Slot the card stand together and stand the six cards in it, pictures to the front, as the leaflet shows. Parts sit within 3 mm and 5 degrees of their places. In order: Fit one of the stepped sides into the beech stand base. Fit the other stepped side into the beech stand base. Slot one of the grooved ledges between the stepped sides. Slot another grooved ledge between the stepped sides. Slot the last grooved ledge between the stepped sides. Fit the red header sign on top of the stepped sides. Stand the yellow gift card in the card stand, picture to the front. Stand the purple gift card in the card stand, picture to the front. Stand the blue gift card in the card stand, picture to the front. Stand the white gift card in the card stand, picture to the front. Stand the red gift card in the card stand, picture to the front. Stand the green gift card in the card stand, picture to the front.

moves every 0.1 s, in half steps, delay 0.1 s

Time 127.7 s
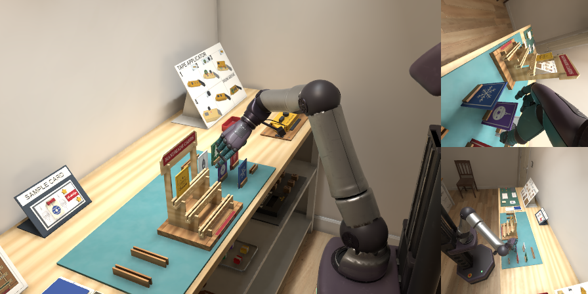C528 R498675557451584525454500411052t515501625i515593625m506543574r490541566l479539560e557598492

hold
hold
Rt500505500i501495500
Rt500511500i501489500
Ri500489500
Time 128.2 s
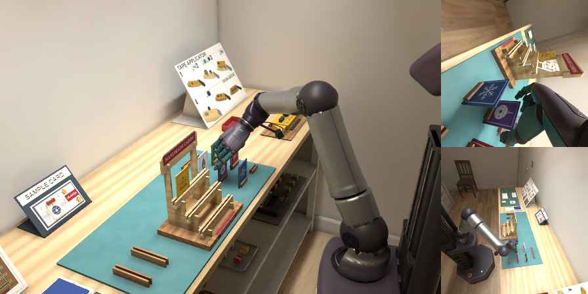C528 R497677558451583526454500411051t515502625i515592625m506543574r490541566l479539560e555599493

Rt500510500i500490500
Rt500501500i500498500
Rt500501500i501498500m500500498r500500498l500500498
Rm500500497r500500497
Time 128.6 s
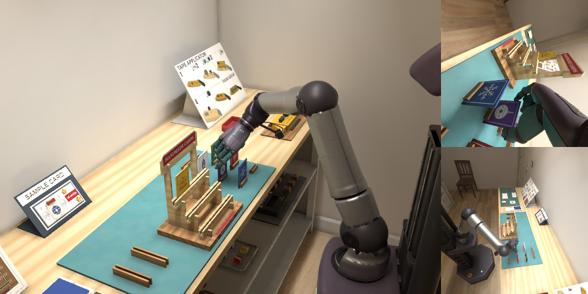C528 R496677558451583525454500411041t515508625i515585625m506543574r490541566l479539560e555599493

Rt500504500i500496500m500500497l500500497
Rm500500497r500500497
Rm500500497l500501498
Ri500496500
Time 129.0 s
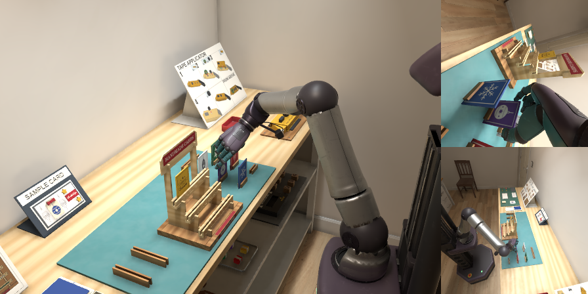C528 R496677558451583525454500411041t515508625i515585625m506544569r490541562l479539556e555599493

Rr499501499
hold
R503488497
R503466497
R498440490
R493418478
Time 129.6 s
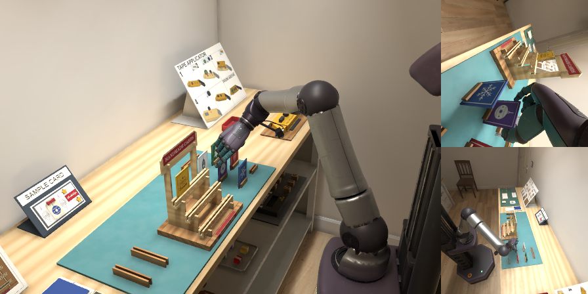C528 R497675558451583525454500411041t515508625i515584625m506544568r490541561l478540555e556599493

R487402461
R484392444
R479388431
R476390423
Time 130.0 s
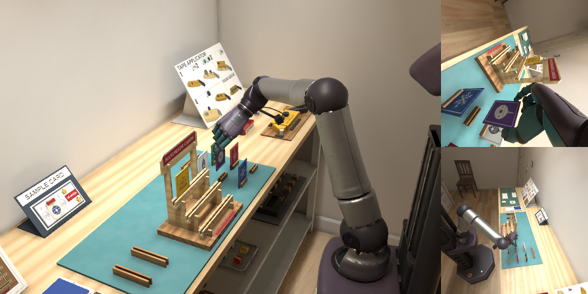C528 R494660552451583526454500411041t515508625i515584625m506544568r490541561l478540555e559595486

R471396413
R468406405
R465422394
R461442385
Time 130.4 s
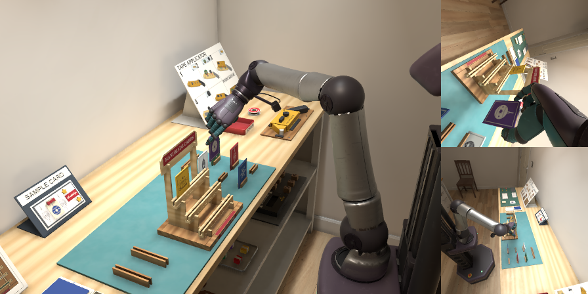C528 R490643538451583526454500411041t515508625i515584625m506544568r490541561l478540555e565590476

R460470384
R460500387
R462524408
R468538440
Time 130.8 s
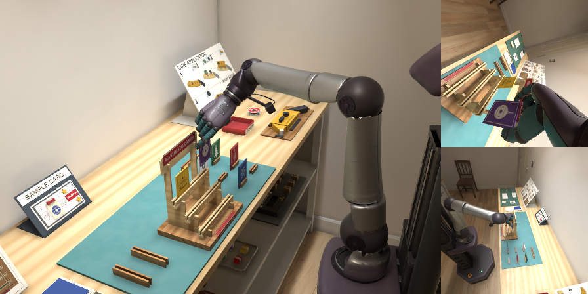C528 R483639520451583526454500411041t515508625i515584625m506544568r490541561l478540555e572587466

R476536470
R485526489
hold
R499506499
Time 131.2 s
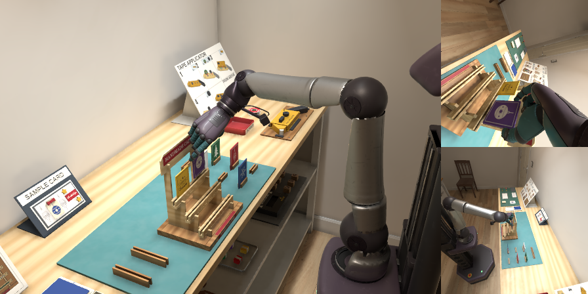C528 R479644515451583526454500411041t515508625i515584625m506544568r490541561l478540555e573587464

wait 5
R501498501
hold
hold
Rt499504500
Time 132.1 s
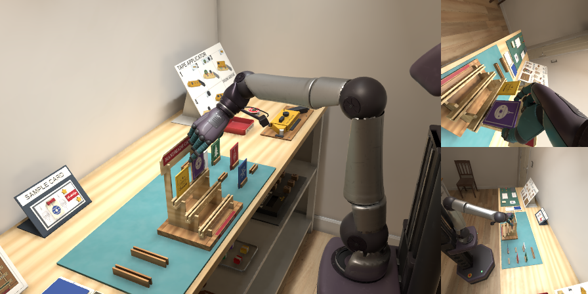C528 R478645515451583526454500411041t515508625i515584625m506544568r490541561l478540555e573587464

hold
hold
R501502501
R503506503
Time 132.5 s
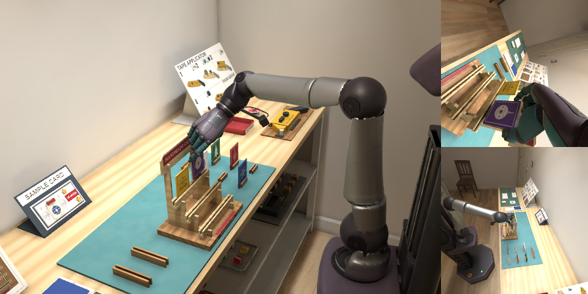C528 R478645515451583526454500411041t514508625i515584625m506544568r490541561l478540555e573587465

R503510503
R503512503
R503514500
R503514500
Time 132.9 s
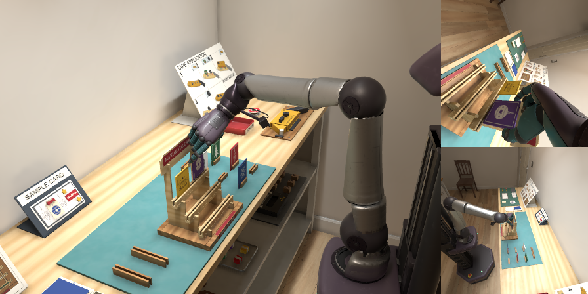C528 R479646515451583526454500411041t514508625i515584625m506544568r490541561l478540555e573587465

R503514500
R503514500
R501514501
R501514499
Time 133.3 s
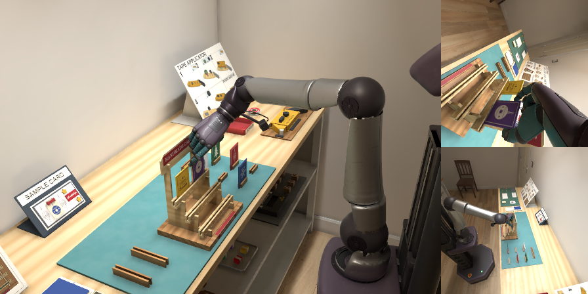C528 R479649515451583525454500411041t514508625i515584625m506544568r490541561l478540555e572587465

R500512500
R501510499
R503506500
hold
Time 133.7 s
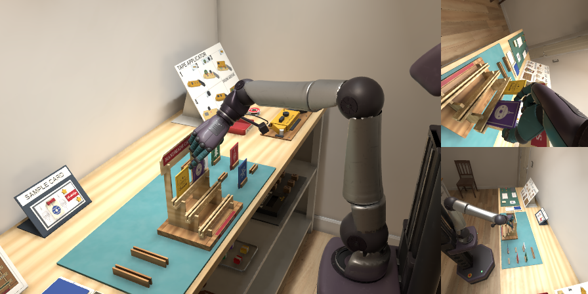C528 R478651515451583526454500411041t514508625i515584625m506544568r490541561l478540555e572587465

hold
Rt502504500
hold
hold
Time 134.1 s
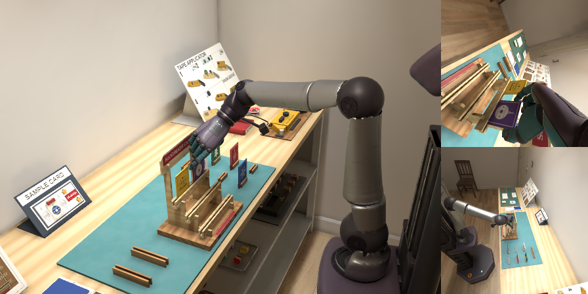C528 R479651515451583526454500411041t514508625i515584625m506544568r490541561l478540555e572587465

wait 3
Rt500503500i500497500
Rt500501500i500499500
Rt500498500i500502500
Rt500496500i500504500
Rt500493500i500508500m500500501r500500501
Rt500495500m500500503r500500502l500500502
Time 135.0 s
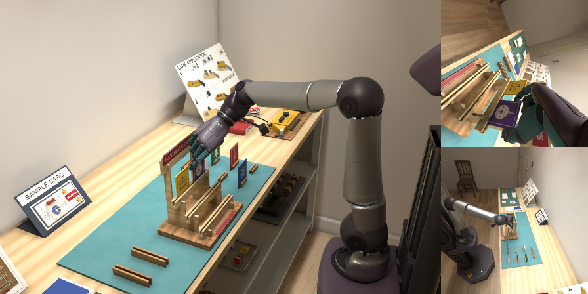C528 R479651515451583525454500411044t515506624i515586625m506544568r490541561l478540555e572587465

Rm500500504r500499503l501499503
Rm500500504r500499503
Rm500500503r500499503l501499502
hold
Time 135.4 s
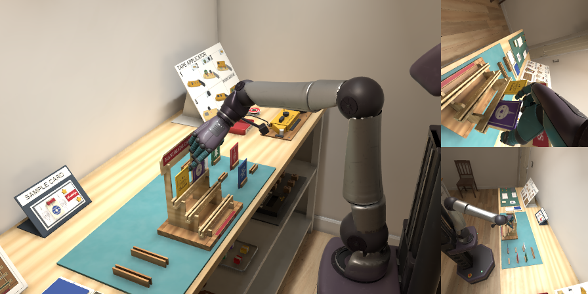C528 R479652515451583526454500411052t515501624i515593625m506543573r490540564l479539558e572587465

Rm500500501l500500501
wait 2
R514480494
R525464491
R548456498
R564466513499500499500
